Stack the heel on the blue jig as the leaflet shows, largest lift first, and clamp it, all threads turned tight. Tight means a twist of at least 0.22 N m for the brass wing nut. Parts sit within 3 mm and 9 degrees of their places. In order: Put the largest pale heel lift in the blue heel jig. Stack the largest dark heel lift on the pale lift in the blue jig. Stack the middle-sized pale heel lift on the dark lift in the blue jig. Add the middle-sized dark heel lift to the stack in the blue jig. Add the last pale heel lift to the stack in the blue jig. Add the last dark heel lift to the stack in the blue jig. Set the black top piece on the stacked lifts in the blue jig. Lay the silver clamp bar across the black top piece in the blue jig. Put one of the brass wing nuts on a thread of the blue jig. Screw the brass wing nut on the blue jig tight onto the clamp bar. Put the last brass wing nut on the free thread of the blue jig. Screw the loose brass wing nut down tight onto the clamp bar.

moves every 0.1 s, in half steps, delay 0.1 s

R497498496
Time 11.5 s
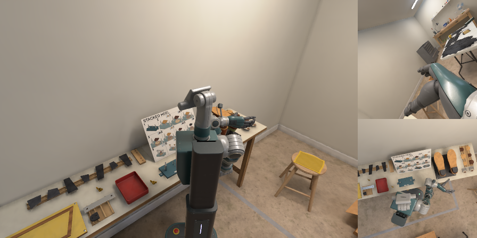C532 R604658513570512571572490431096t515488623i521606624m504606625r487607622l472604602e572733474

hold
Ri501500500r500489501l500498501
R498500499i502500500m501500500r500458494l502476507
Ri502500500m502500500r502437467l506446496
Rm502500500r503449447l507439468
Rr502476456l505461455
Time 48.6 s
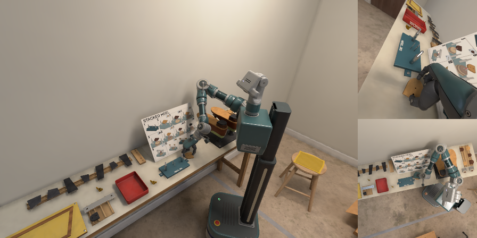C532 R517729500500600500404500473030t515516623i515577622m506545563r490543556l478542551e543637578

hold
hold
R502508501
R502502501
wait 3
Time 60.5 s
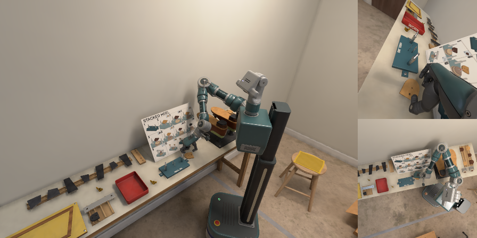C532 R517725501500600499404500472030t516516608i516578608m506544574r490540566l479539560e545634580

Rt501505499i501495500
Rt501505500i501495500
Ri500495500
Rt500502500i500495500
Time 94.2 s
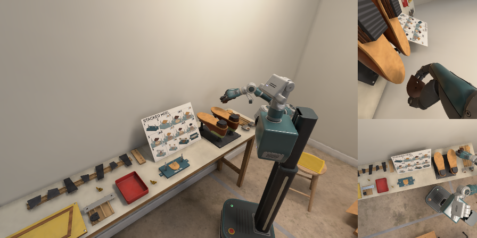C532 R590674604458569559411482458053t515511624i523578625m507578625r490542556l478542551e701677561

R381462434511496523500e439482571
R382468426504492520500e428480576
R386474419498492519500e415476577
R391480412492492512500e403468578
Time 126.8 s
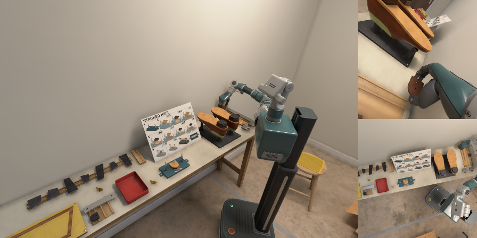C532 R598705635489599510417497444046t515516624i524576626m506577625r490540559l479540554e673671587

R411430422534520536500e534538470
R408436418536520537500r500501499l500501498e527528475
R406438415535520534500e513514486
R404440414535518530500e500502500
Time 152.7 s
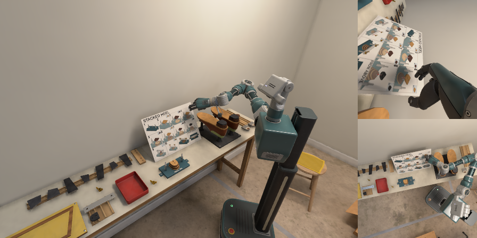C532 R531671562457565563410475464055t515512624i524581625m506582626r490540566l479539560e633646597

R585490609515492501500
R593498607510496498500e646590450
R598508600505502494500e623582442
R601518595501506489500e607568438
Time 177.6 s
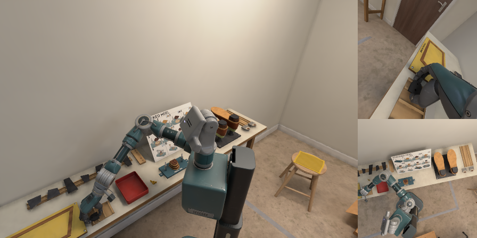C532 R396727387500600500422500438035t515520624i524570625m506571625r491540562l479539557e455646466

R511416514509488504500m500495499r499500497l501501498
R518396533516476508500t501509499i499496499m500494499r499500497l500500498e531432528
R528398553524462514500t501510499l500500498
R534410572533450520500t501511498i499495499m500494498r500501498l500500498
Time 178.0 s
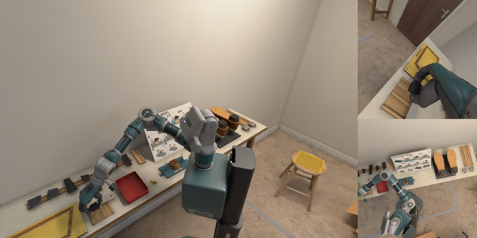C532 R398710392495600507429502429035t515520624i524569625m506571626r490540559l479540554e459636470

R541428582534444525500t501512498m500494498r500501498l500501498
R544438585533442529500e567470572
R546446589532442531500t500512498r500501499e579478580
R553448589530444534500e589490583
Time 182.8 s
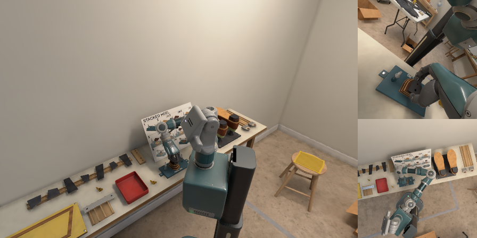C532 R492716475500600500562500422034t515520624i524569625m506570625r490543556l478542551e549659515

hold
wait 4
R501504498
R502508501
R502508501
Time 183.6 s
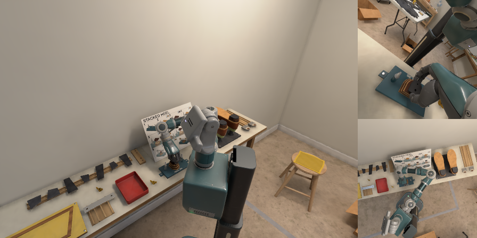C532 R492716475500600500562500422034t515520624i524569625m506570625r490543556l478542551e549659515

R501506498
R502506496
hold
hold
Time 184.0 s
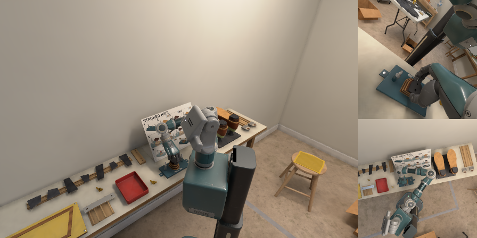C532 R492718476500600500562499422034t515520624i524569625m506570625r490543556l478542551e549659515

R501502498
hold
hold
R501498498
R501492498
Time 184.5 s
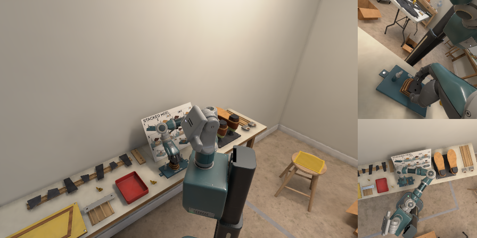C532 R492718476500600499562499422034t515520624i524569625m506570625r490543556l478542551e549659515

R501490498
R501488498
hold
hold
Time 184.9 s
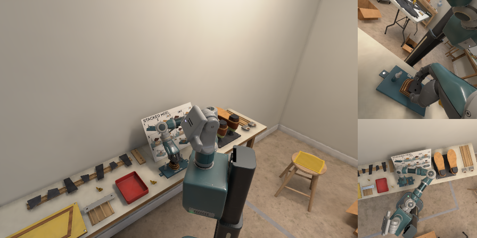C532 R492716476500600500562500422034t515520624i524569625m506571625r490543556l478542551e549659515

R502500496
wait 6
R502502496
R503506495
R503508495
R502506496
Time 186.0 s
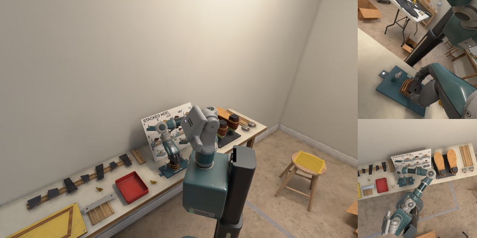C532 R492717475500600500562500422034t515520624i524569625m506571625r490543556l478542551e549659515

R499506497
hold
R501502498
hold
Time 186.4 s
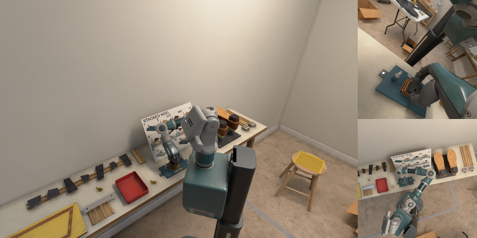C532 R492718475500600500562499422034t515520624i524569625m506570625r490543556l478542551e549659515

hold
R501496498
R501492498
R501490498
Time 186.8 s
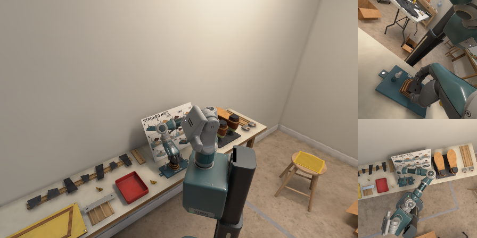C532 R492718475500600499562499422034t515520624i524569625m506570625r490543556l478542551e549659515

R501490498
hold
R502496496
hold
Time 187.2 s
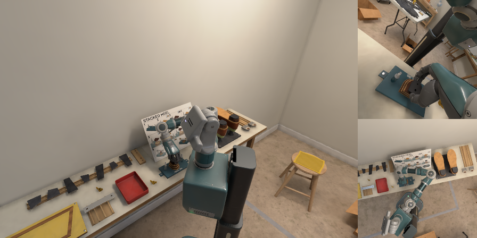C532 R492716475500600500562500422034t515520624i524569625m506571625r490543556l478542551e549659515

hold
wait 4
R500504500
R501508503
R501508503
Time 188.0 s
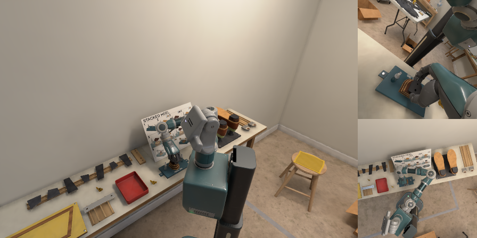C532 R492716475500600500562500422034t515520624i524569625m506571625r490543556l478542551e549659515

R502506501
R501504498
R502504496
hold
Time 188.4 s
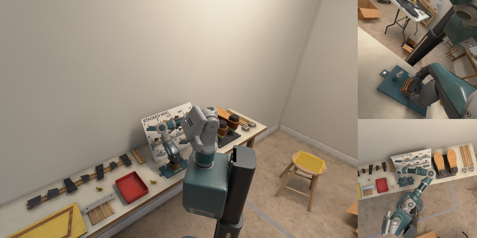C532 R492718476500600500562500422034t515520624i524569625m506571625r490543556l478542551e549659515

hold
hold
R501498498
R501494498
R501490498
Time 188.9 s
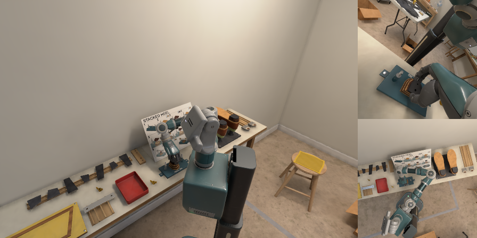C532 R492717476500600500562499422034t515520624i524569625m506571625r490543556l478542551e549659515

R502488496
hold
hold
hold
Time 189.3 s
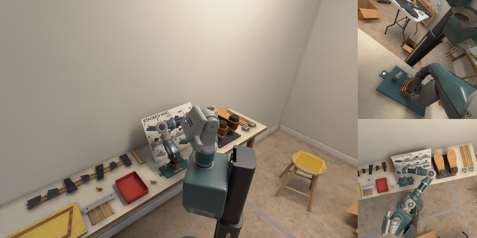C532 R492716476500600500562500422034t515520624i524569625m506571625r490543556l478542551e549659515

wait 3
R502504496500502500500
R503506495
R502508496
R502506496
R501506498
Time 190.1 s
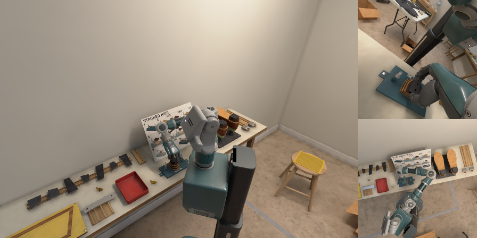C532 R492717475500600500562499421034t515520624i524569625m506571625r490543556l478542551e549659515

R504504497
hold
R501502498
R501502498t500512498i500496499m499495500
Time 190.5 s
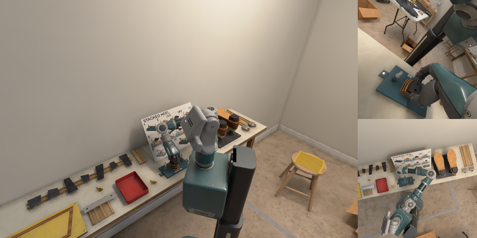C532 R492718475500600499562499421034t515520624i524569625m506570625r490543556l478542551e550659515

hold
hold
R501498498
R501494498
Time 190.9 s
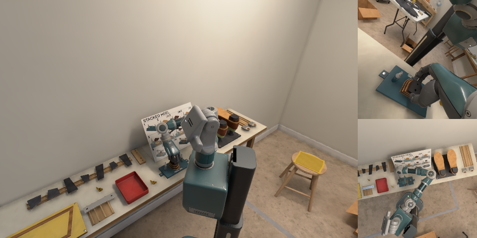C532 R492718475500600499562499421034t515520624i524569625m505570625r490543556l478542551e550659515

R501490498
R501490498
R502492496
hold
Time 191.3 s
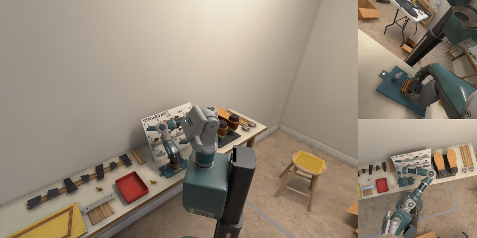C532 R492716476500600499562499421034t515521624i524569625m505571626r490543556l478542551e550659515

hold
R501500498
hold
hold
Rm500493498
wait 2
R498502499500498500500
R496506498
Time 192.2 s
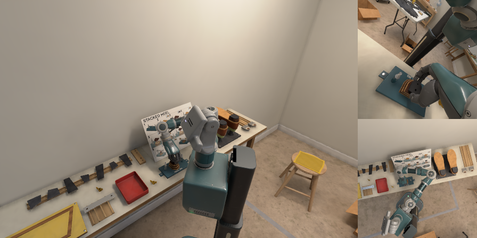C532 R492716476500600500562499421034t515521624i524569625m505571626r490543556l478542551e550659515

R496508498
R499506497
R501504498
R501504498
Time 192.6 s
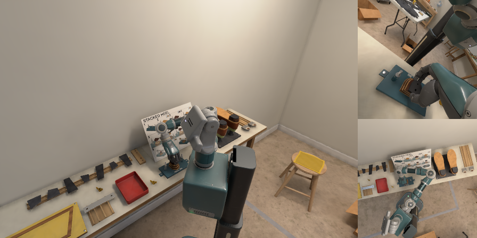C532 R492717476501600499562499422034t515521624i524569625m505571626r490543556l478542551e548659515

R501504498
R501504498502500501500
hold
hold
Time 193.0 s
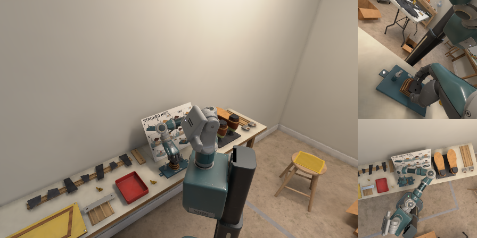C532 R492718476500600499562499422034t515521624i524569625m505570626r490543556l478542551e548659515

R501498498
R501494498
R501490498
R501490498
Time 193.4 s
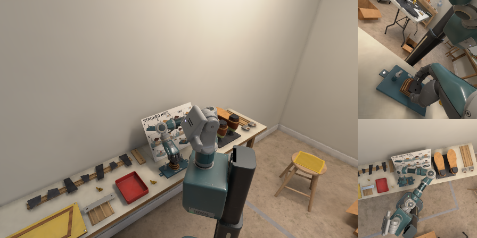C532 R492717476500600500562500422034t515521624i524569625m505571626r490543556l478542551e549659515

R502492496
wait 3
R501500498
hold
hold
R504504497
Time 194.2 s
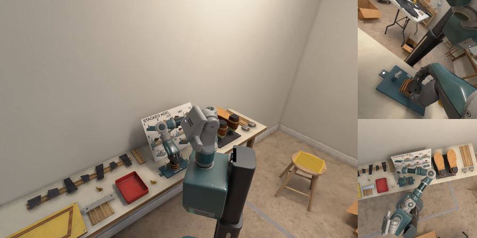C532 R492716476500600500562500422034t515521624i524569625m505571626r490543556l478542551e549659515

R504508497
R504508497
R501506498
R501506498
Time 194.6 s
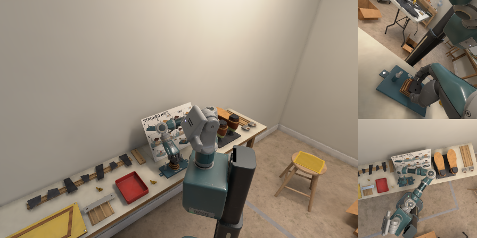C532 R492717476500600500562500422034t515521624i524569625m505571626r490543556l478542551e549659515

hold
hold
hold
R501500498
R501494498
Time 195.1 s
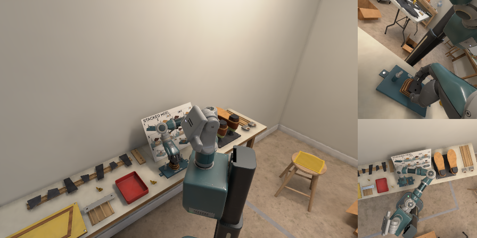C532 R492718476500600500562499422034t515521624i524569625m505570626r490543556l478542551e549659515

R501492498
R501490498
hold
hold
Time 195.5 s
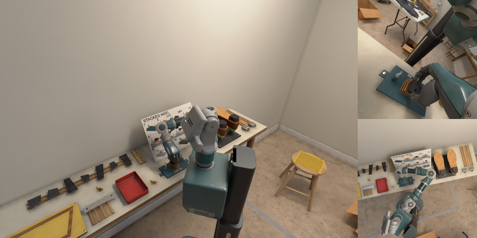C532 R492716476500600500562500422034t515521624i524569625m505571626r490543556l478542551e549659515

hold
R501484498i499495499m501493497
R495466496501502503500
R481440489503506512500
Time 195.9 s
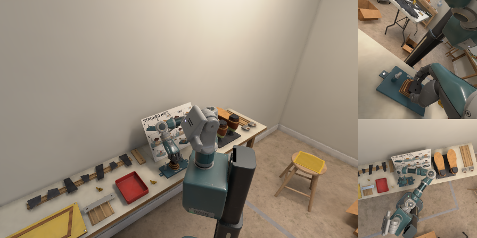C532 R492713476500600500562500422034t515521624i524569625m506571626r490543556l478542551e549659515

R461426479507510523500
R434436466515514538500
R412460456519520549500
R399484452522522557500
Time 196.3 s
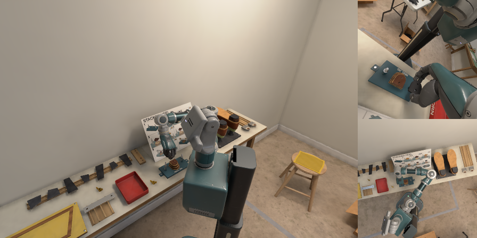C532 R481702472481598508554517418034t515521624i524569625m506571625r490543556l478542551e548657515

R395496450523524558500
R393502446522524557500
R388502442519522553500e424466501
R385502438513520551500
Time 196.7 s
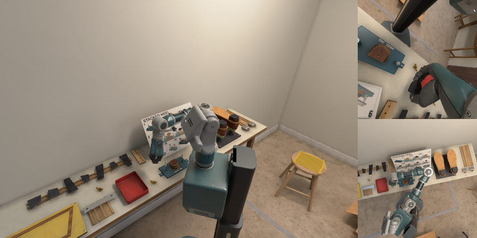C532 R459700463450582528528546416034t515521624i524569625m506571625r490543556l478542551e539653516

R384502436510518549500
R387504430502516543500
R388504424496516536500
R392506415488522525500
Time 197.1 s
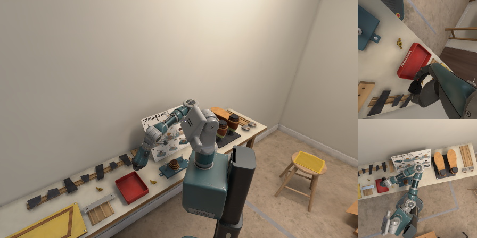C532 R435700451432562539502555416034t515521624i524569625m506571625r490543556l478542551e517646515

R401510406481528516500
R412512400474536503500e370502438
R427514398468540493500e383506430
R437514396463544485500
